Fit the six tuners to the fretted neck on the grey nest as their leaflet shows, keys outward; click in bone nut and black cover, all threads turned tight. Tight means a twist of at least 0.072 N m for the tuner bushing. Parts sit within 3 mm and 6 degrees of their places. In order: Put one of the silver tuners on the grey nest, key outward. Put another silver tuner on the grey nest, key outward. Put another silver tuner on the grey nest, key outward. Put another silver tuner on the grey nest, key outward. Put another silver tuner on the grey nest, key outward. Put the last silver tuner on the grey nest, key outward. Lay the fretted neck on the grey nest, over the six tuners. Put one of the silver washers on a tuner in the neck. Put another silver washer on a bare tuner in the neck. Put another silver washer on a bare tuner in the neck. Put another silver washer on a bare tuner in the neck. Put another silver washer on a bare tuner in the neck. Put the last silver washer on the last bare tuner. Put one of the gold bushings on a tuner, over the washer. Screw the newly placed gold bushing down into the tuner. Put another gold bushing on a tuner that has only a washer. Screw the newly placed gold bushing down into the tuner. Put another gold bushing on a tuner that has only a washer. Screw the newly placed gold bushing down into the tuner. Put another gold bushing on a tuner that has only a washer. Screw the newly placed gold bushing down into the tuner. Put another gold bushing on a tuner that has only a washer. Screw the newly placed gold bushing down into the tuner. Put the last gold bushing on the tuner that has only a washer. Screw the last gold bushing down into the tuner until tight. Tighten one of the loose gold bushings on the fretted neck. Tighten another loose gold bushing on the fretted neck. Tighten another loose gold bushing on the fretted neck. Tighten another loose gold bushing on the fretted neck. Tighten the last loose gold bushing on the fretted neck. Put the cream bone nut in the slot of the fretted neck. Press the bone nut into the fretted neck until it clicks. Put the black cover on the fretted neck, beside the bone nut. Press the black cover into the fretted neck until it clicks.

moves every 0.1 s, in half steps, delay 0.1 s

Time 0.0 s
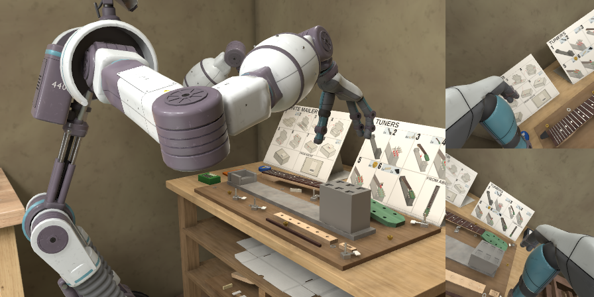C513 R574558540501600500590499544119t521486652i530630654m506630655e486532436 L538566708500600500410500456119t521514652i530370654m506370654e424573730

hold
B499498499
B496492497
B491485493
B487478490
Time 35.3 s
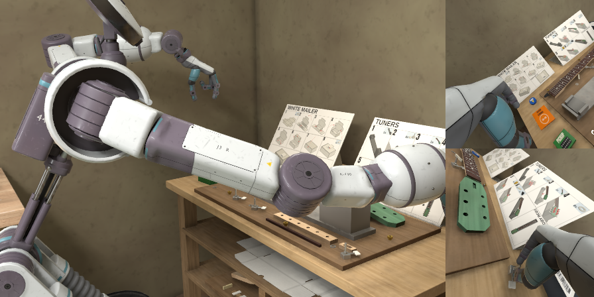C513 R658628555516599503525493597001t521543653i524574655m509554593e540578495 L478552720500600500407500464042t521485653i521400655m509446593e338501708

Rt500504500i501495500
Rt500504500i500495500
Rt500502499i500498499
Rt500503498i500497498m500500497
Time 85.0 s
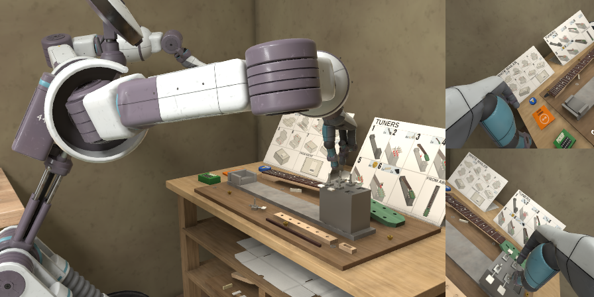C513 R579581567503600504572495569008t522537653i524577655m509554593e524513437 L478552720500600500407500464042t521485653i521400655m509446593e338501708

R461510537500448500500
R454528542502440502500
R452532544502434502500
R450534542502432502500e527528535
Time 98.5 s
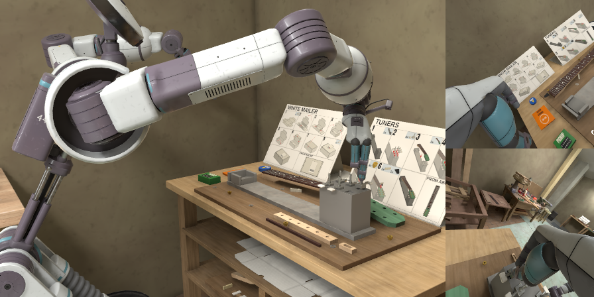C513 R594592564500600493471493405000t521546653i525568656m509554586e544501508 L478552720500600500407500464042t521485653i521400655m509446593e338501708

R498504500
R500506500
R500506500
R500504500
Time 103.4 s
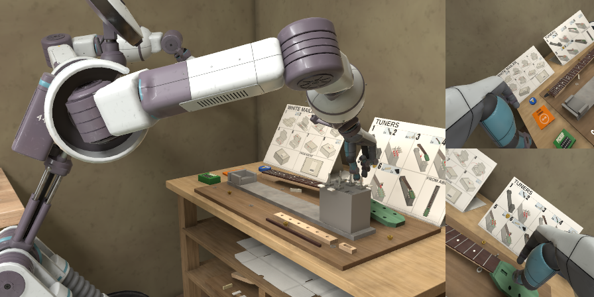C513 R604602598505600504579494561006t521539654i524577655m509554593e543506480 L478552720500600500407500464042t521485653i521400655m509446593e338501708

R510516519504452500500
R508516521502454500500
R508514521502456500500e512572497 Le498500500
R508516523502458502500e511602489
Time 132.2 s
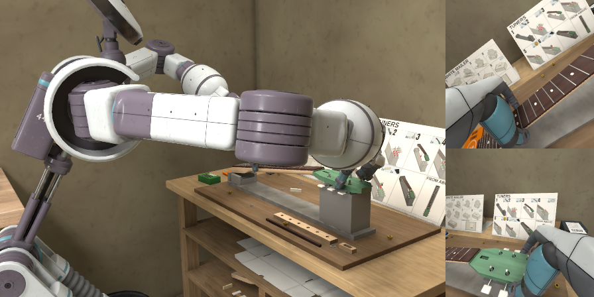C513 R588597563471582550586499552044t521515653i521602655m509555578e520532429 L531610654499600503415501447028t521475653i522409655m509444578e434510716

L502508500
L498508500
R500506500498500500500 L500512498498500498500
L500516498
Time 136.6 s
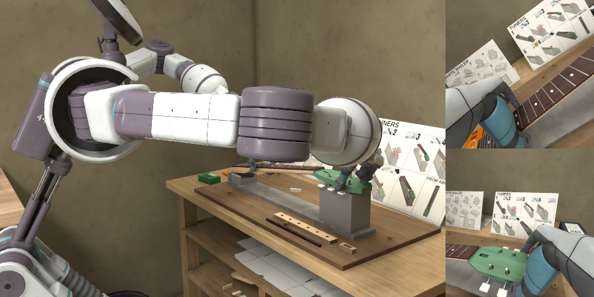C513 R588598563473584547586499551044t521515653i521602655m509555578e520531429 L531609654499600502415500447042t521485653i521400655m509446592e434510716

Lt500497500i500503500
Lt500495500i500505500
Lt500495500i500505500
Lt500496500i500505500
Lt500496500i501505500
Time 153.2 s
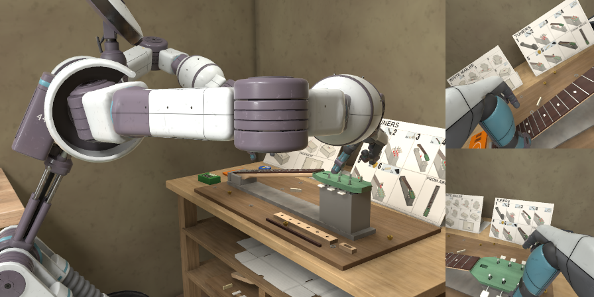C513 R589584560475587543586499551085t521486652i521629653m508554593e518526427 L531598654502600499415501447042t521484653i521399655m509445592e428507717

R501474514498504498500t500512502i500494502 L484460521500502502500
R499474532494508497500t500514501i500491501e518474522 L466452541500504500500
R501484552490514495500t500512500i500490501e530468541 L448456562500504500500
R501490572488518495500t500510500i500490500e541464556 L441456573500504500500e381520525
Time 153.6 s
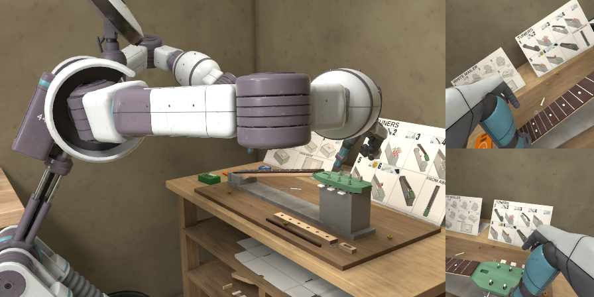C513 R590580563477588543587499549070t521498654i521622655m508554593e520523429 L527592658501600499415501448042t521484653i521399655m509445592e420505719

R502490583487522493500t500509500i500491500 L441454575500506502500e378526521
R504492583483524492500t500509497i500490500 L441456575500508502500e378536515
R506486583483524492500t501510490i500490496 L443450573500508500500e383536507
R504492583482526494500t502511484i501490491 L441456573500506502500e389546504
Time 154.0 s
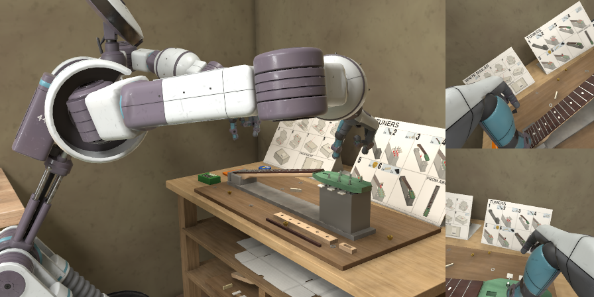C513 R591578579487592537594499535050t521511653i521609655m508554593e529515443 L515582674501600499412501452042t521484653i521399655m509445592e394510724

R504492585482526494500t502508484i502491486 L441454575500506502500
R504498587482524494500t502507490i503491485 L441454575500506502500
R504512583482524496500t501507495i503491490 L443454575502506500500
R505534573482524496500t500506499i502491496e533486622 L443454573502506500500
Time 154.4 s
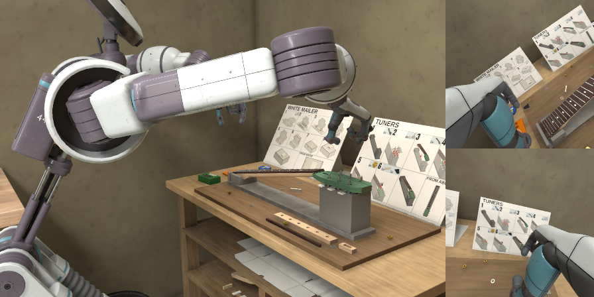C513 R592577596495596527598500518030t524524635i524594639m508554593e539509466 L502572690501600499410500456042t521484653i521399655m509445592e371521724

R505552559482524496500t500506499i501491499e526490615 L441454571500506502500
R502568540482526498500t500505500i500495500 L441454573500506502500
R500578522482526500500t500502500i500497500 L443454573500506502500
R501584510482524500500t500501500e513522576 L446456567502506502500
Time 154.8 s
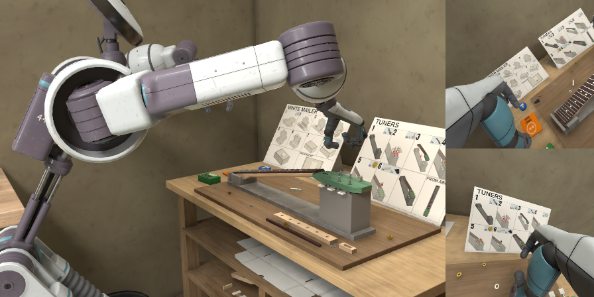C513 R593586608500599516600500500017t524532633i526583635m508554593e545507489 L490562705501600499408500461042t521484653i521399655m509445592e355533721

R502584504484522501500t500501500e510524569 L450460560502506502500
R500582502486520501500t500499500i500498500e510530563 L461468549
R500584500488516501500t500502499i501496499m500500498e507538551 L473478536
R500582502492512501500t500500499i500499500m500500501e506540541 L486488517
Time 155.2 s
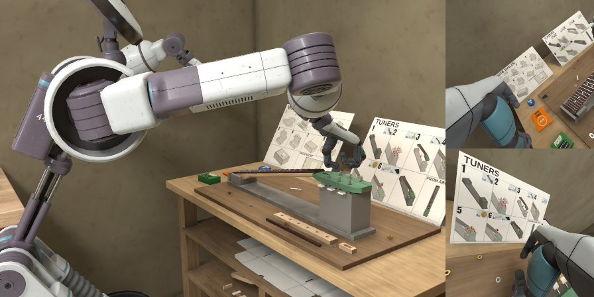C513 R593604609500600504599501483015t524533633i526582635m508554593e547513504 L479554718500600500407500464042t521484653i521399655m509445592e348541718

R502576502494508499500t500501500i500501500m500500501
R498578498
R500558500
R500546498e501522508
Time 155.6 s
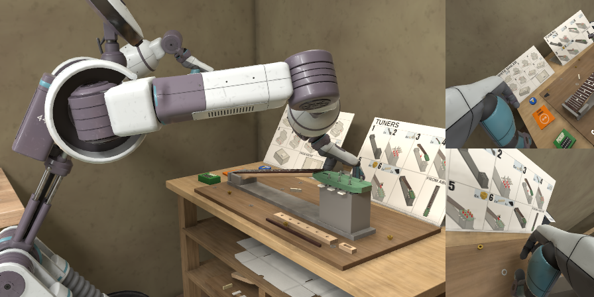C513 R593621610500600500597500477013t524534633i526581635m508554593e548522511 L478552721500600500407500464042t521484653i521399655m509445592e348542718

R498534500
R500514500
R498506500
R500500500
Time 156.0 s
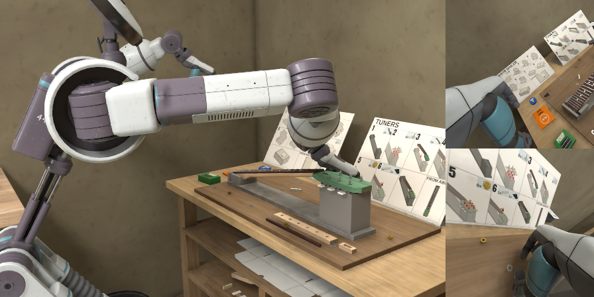C513 R593628609500600499597500477013t524534633i526581635m508554593e549526512 L477552721500600500407500464042t521484653i521399655m509445592e348542718

L500500500
R500502502
R501514510
R500526518
R500528518
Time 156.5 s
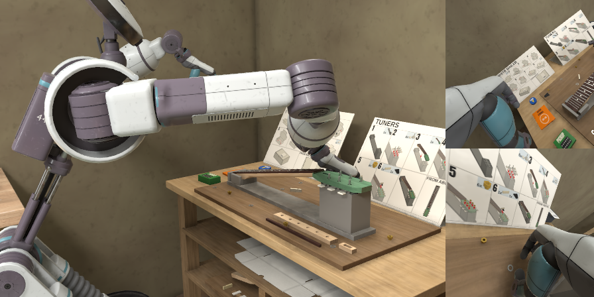C513 R593629610500600500597500477013t524534633i526581635m508554593e549527513 L477552720500600500407500464042t521484653i521399655m509445592e348542718

R501522512
R500520504
R498518500e499506506
R500510500
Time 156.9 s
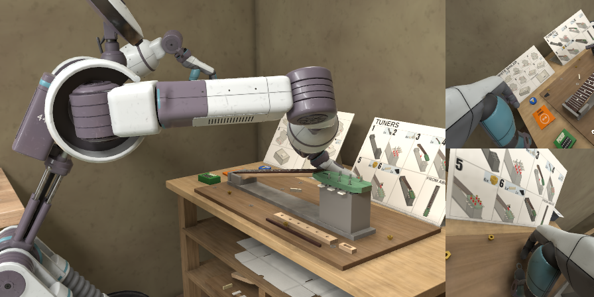C513 R593635613500600499597500477013t524534633i526581635m508554593e549531517 L478552721500600500407500464042t521484653i521399655m509445592e348542718

hold
hold
Rt500502500i500499501
Rt500505500i500496501
hold
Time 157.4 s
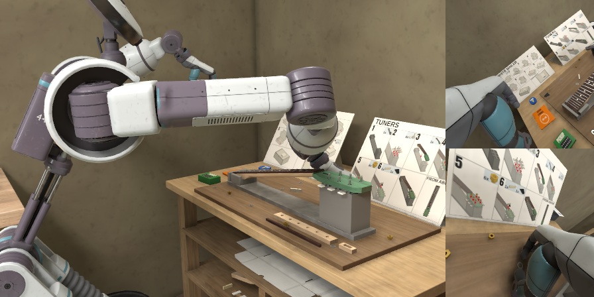C513 R594636613500600500597500477013t524535633i526581634m508554593e549531517 L477552721500600500407500464042t521484653i521399655m509445592e348542718

Ri501496501
Ri501495500
Rt500501500
Rt500502500i500495500
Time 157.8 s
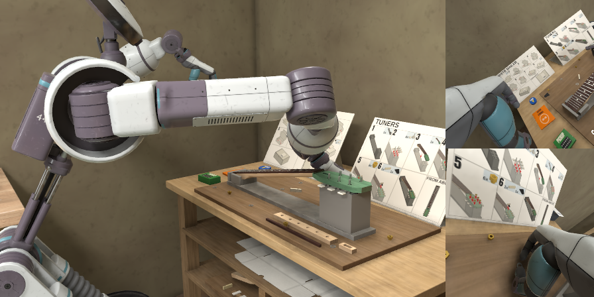C513 R594635613500600500597500477006t524539633i527578635m508554593e549531517 L478552720500600500407500464042t521484653i521399655m509445592e348542718

Rt500503500i500496500
Rt500504500i500496501
Rt500504500i501496501
Rt500504500i501496501
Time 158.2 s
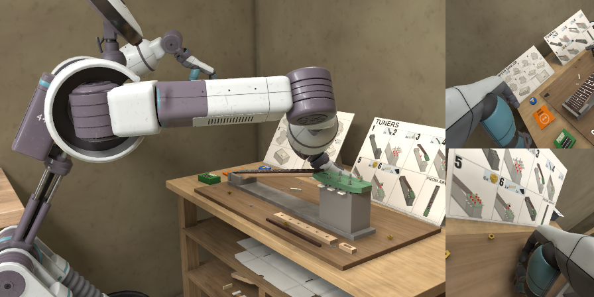C513 R594636613500600500597500477001t524542633i527573635m508554593e549531517 L477552721500600500407500464042t521484653i521399655m509445592e348542718

Rt500499500i500499500
Rt500501499i500498499m500500499
Rt500502498i500497498m500499496
hold
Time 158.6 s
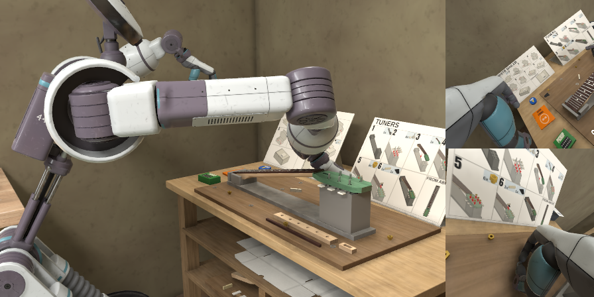C513 R594635613500600500597500477000t524543634i527572635m508554593e549531517 L477552721500600500407500464042t521484653i521399655m509445592e348542718

Rt500503498i500496499m500500496
Rm500500496
Rm500500496
Rm500500496
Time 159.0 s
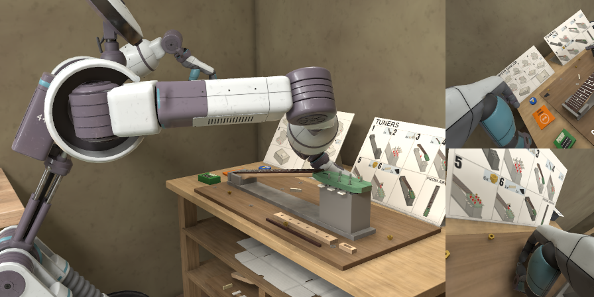C513 R594636613500600500597500477000t524543633i527572635m508554587e549531517 L477552721500600500407500464042t521484653i521399655m509445592e348542718

R498500500
R498480500m500501497
R500452500
R500422500500498500500t500503499m500501498e499454486
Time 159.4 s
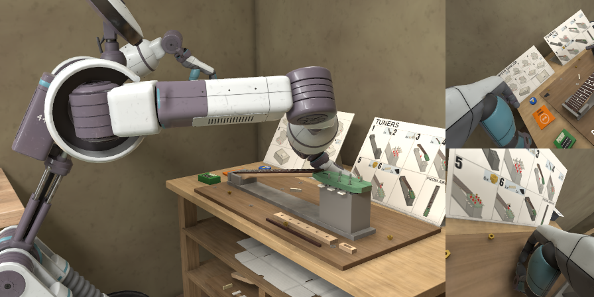C513 R593634613500600500597500477000t524543633i527572636m508554583e549531517 L478552721500600500407500464042t521484653i521399655m509445592e348542718

R498408496t500502500i500498499m501500500e498444482
R495402486500494500500m500500502e495438463
R492404473500492502500t500502499m500500503e494442451
R488414453500492502500t500503499i500497499e494448433
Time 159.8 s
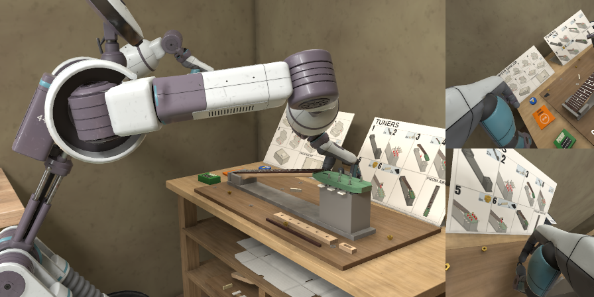C513 R593616612500600500598500479000t524543634i527572636m509555582e548519511 L477552721500600500407500464042t521484653i521399655m509445592e348542718

R482426436500492502500e489454419
R479434424500490500500t501504498i501496498m500500499e485456404
R476446415500490502500m500500498e481466400
R478452416498492502500m500500498e477470399
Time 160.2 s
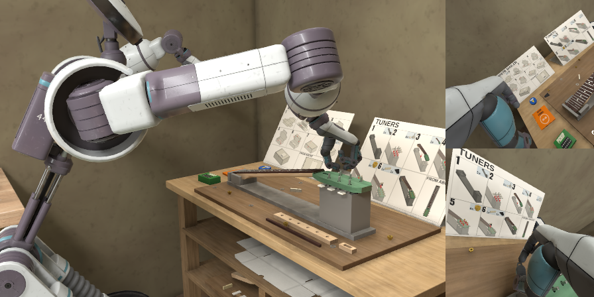C513 R589599599501600500599499486000t524543634i527572636m509555584e546509494 L478552721500600500407500464042t521484653i521399655m509445592e348541718

R479452422500492502500m500500498e474474407
R480472436500492502500e477484424
R486486451500492502500e481494440
R493514471498494502500
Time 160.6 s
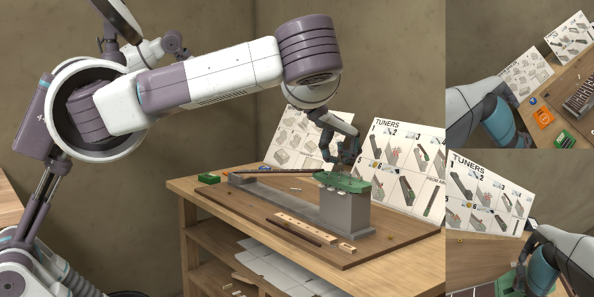C513 R584590583501600501600499492000t525543634i527572636m509555581e541504475 L478552720500600500407500464042t521484653i521399655m509445592e348542718

R499526490498496502500t500503499i500497499
R502524500m500500502
R502510502m500500503
hold
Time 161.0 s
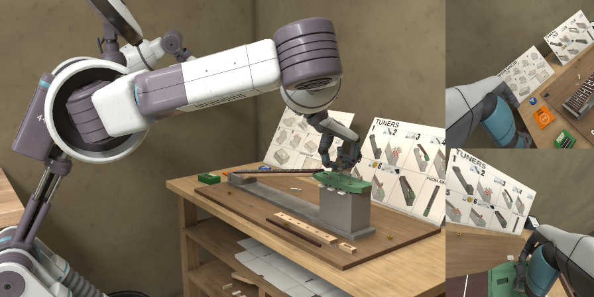C513 R583593579500600500600500496000t524543634i527572636m509555582e540506471 L478552721500600500407500464042t521484653i521399655m509445592e348542718

Rm500500502
hold
R502500502
hold
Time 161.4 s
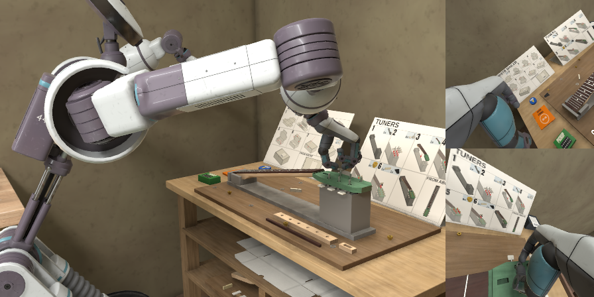C513 R583593579500600500600500495000t524543634i527572636m509555585e540506471 L477552721500600500407500464042t521484653i521399655m509445592e348542718

R502502502
hold
R500506500
R500508500
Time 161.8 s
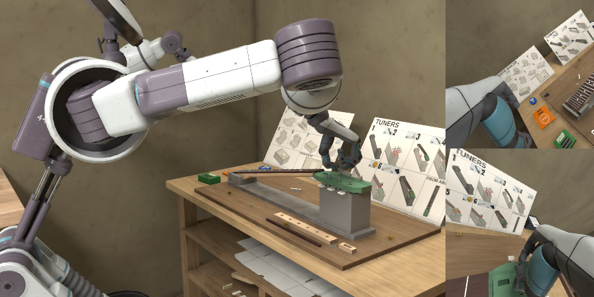C513 R584594580499600500600501495000t524543634i527572636m509555585e540506471 L478552721500600500407500464042t521484653i521399655m509445592e348542718

hold
R500502500
hold
hold
R500504500
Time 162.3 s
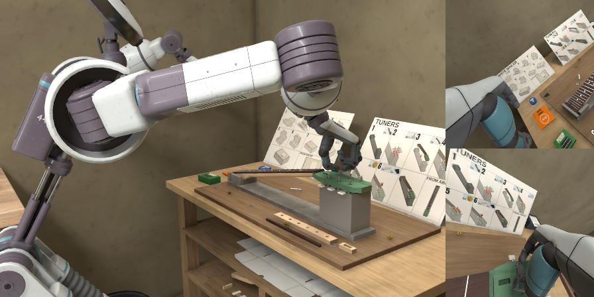C513 R584595580500600500600500495000t524543634i527572636m509555585e540507472 L478552721500600500407500464042t521484653i521399655m509445592e348542718

R500508500
R500510500
R500510500
R500510500
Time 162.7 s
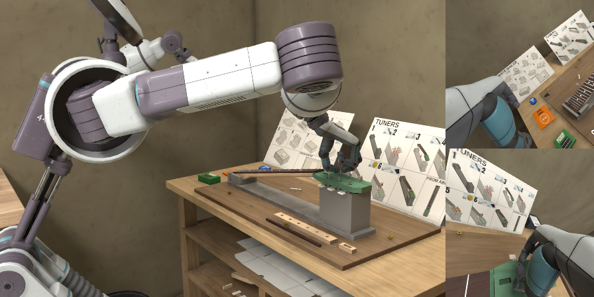C513 R584596580500600500600500495000t524543634i527572636m509555585e541508472 L478552721500600500407500464042t521484653i521399655m509445592e348542718

R500510500
hold
hold
R498502500
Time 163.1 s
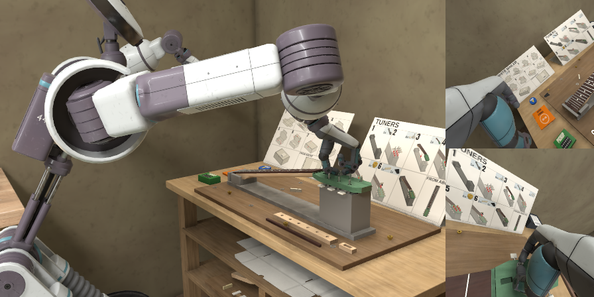C513 R584598580500600500600500495000t524543634i527572636m509555585e541509472 L478552721500600500407500464042t521484653i521399655m509445592e348542718

hold
Rt500502499i500498499
Rt500501500i500499500
R500502500500502500500t500499500i500501500
hold
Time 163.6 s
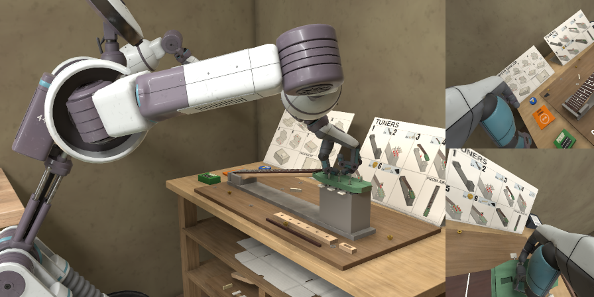C513 R584598580500600500600500495000t524543634i527572636m509555585e541509472 L478552721500600500407500464042t521484653i521399655m509445592e348542718

R500498500500498500500
R500474500e494480497
R500446502t500498500i499503500m500500501e490466495
R487428509500496500500t500495500i499506500m500500504e488462495
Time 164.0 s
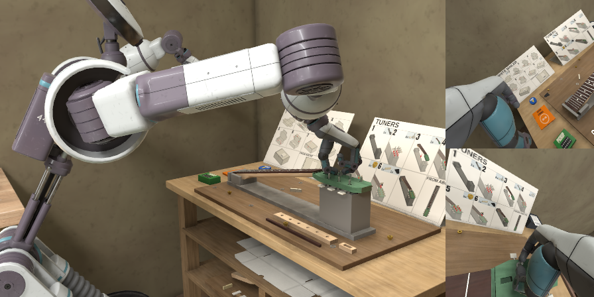C513 R584596580500600500600500496002t524542634i527572636m509555585e540507471 L478552721500600500407500464042t521484653i521399655m509445592e348542718

R472432518500492500500t500492500i499509500m500500506
R449464535500484500500t500495500i499506500m500500505
R427502550500478500500m500500503e506494525
R416526557498470500500m500500502e509498531
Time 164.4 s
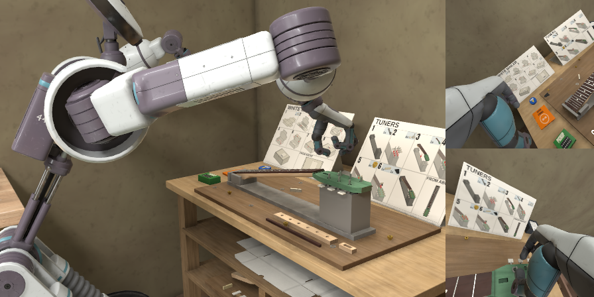C513 R578583584500600500600500502012t524535634i526581636m509555591e539501471 L477552720500600500407500464042t521484653i521399655m509445592e348542718

R414530558500466500500t500500499e511506535
R412532558500466502500e513512535
R412532558502466502500e513512537
R412534558502464502500e512512541
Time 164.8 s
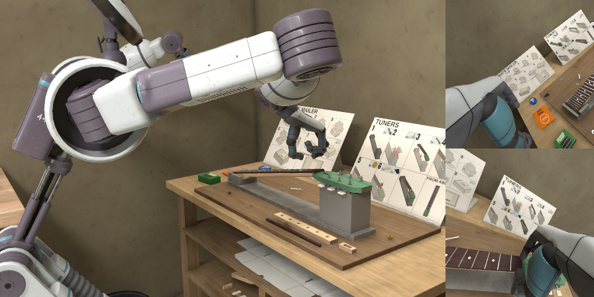C513 R560589596501600499597500525013t524535633i526582636m509555592e541502479 L478552721500600500407500464042t521484653i521399655m509445592e348541718

R414532558502464502500e512512545
R412532558500464502500e514516547
R415532556500466500500e513516551
R416538557502466502500e511518557
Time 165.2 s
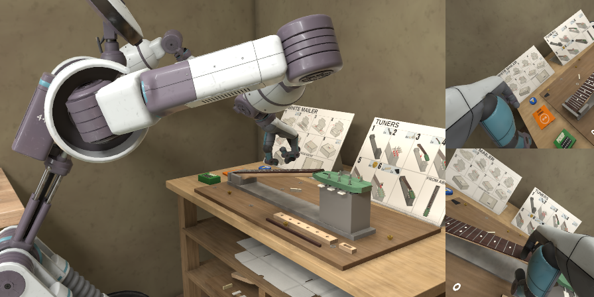C513 R541596609500600499587500549013t524535633i526582636m509555592e544504489 L478552721500600500407500464042t521484653i521399655m509445592e348542718

R421548553502466502500
R432568544502468502500
R451582534502472500500e512558541 Le498500500
R474594516502480500500e512560525
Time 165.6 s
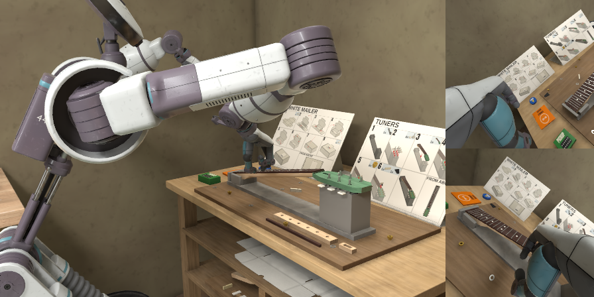C513 R524607620500600499572500569013t524535633i526582636m509555592e547510502 L477552721500600500407500464042t521484653i521399655m509445592e348542718

R491592505502488502500e509564513
R498576500e508556503
R502554498
R500528498
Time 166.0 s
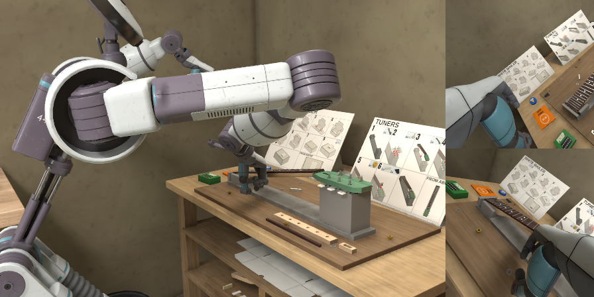C513 R521625622500600499565501576013t524535633i526582636m509555593e549523507 L478552721500600500407500464042t521484653i521399655m509445592e348542718

hold
hold
hold
hold
R502502500
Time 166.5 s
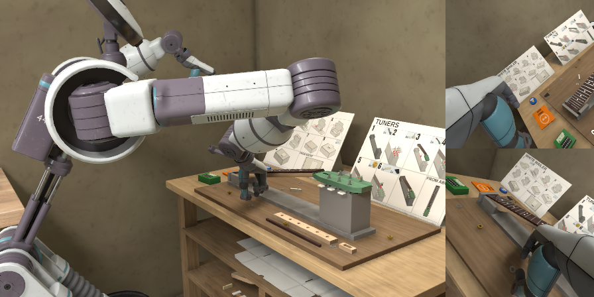C513 R521628622500600500565500576013t524535633i526582636m509555593e549526507 L477552721500600500407500464042t521484653i521399655m509445592e348542718

hold
hold
hold
R496512502
R492524503
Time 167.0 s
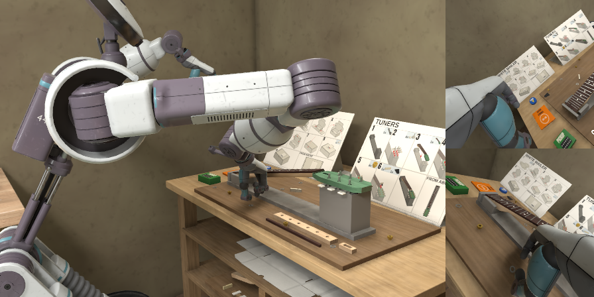C513 R521629622500600500565500576013t524535633i526582636m509555593e549526506 L478552721500600500407500464042t521484653i521399655m509445592e348542718

R492528503
R494522501
R498518500e499510506
R498518498
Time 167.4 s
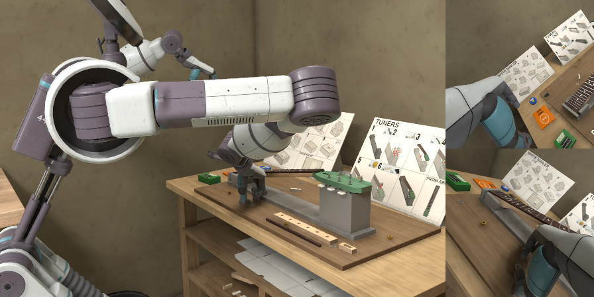C513 R520634623500600500565500576013t524535633i526582636m509555593e549530508 L478552721500600500407500464042t521484653i521399655m509445592e348542718

hold
hold
Rt500503500i500496500
Rt500505500
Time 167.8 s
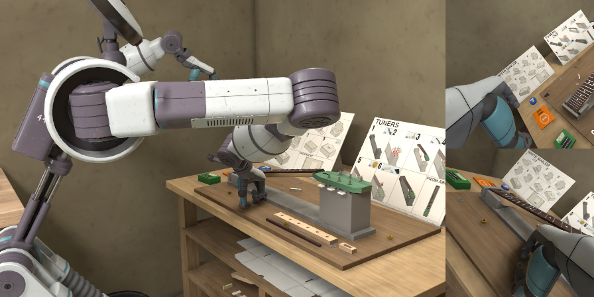C513 R520635623500600500565500576013t524535633i526582635m509555593e549531508 L477552721500600500407500464042t521484653i521399655m509445592e348542718

R498504500t500504500i500495500
Ri500496500
Ri500496501
Rt500501500i500496501
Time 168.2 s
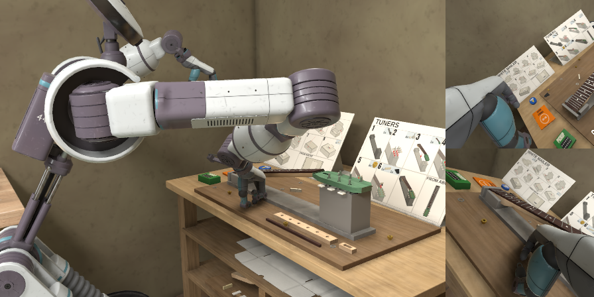C513 R520635623500600500565500576007t524539633i526578635m509555593e549532509 L478552721500600500407500464042t521484653i521399655m509445592e348542718

Rt500503500i500496501
Rt500503500i501495500
Rt500504500i501495500
Rt500503500i501495500
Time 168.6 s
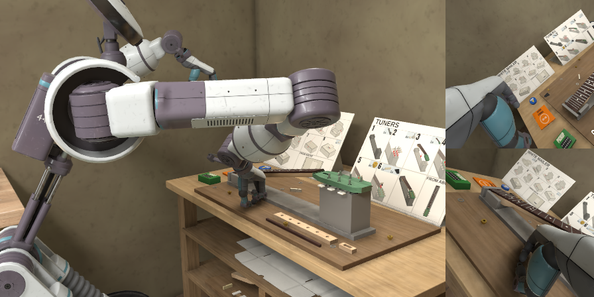C513 R520635623500600500565500576001t524542633i527573635m509555593e549532509 L478552721500600500407500464042t521484653i521399655m509445592e348542718

Rt500499500i500499500
Rt500500499
Rt500502498i500497498m500499496
Rt500503499
